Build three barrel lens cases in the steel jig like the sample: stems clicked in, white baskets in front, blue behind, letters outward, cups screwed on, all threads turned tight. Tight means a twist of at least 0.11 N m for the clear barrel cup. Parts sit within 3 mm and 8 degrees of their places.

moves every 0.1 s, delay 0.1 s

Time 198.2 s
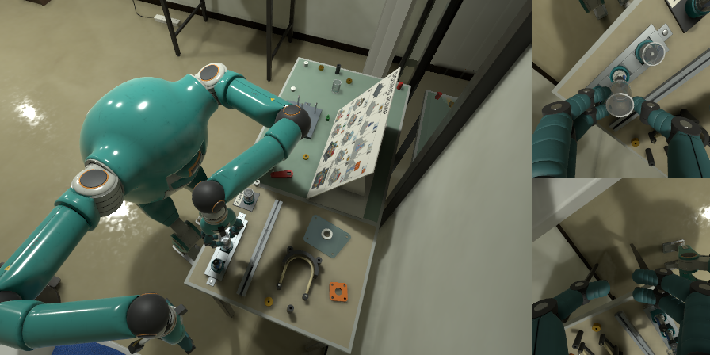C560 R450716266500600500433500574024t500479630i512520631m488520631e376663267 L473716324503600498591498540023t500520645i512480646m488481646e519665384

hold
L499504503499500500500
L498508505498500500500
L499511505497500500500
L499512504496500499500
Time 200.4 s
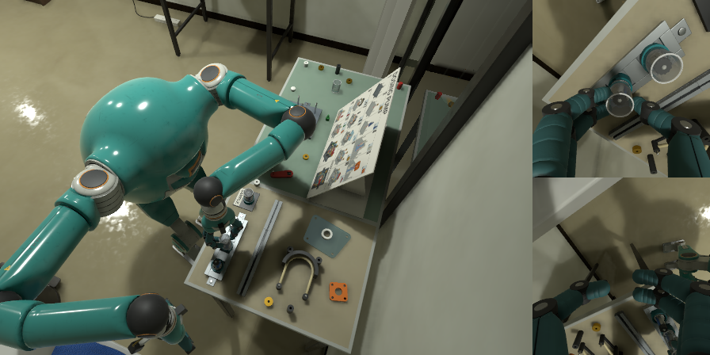C560 R450716266500600500433500574024t500479630i512520631m488520631e376663267 L472726327507599487591499541023t500520645i512480646m488481646e523669387

L500500499504500502500
L501501497506500503500
L502502496508500503500
L502503496507500502500
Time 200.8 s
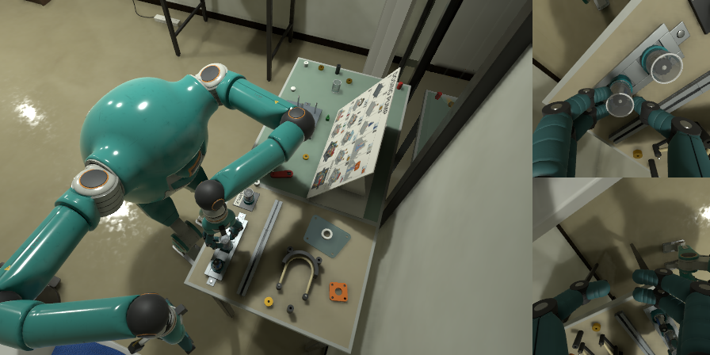C560 R450716266500600500433500574024t500479630i512520631m488520631e376663267 L473727326503600494591500541023t500520645i512480646m488481646e521670385

L501503497504500502500
hold
hold
L500501500
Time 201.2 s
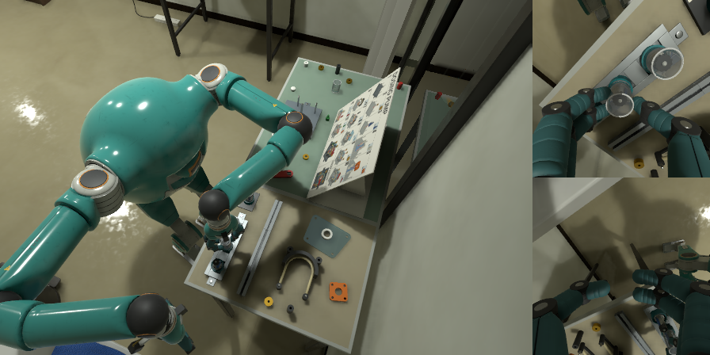C560 R450716266500600500433500574024t500479630i512520631m488520631e376663267 L473727326501600499591500540023t500520645i512480646m488481646e521671384

hold
L500501500500501500500
L500501500500510500500
L500501499500522500500
L500501499500537499500
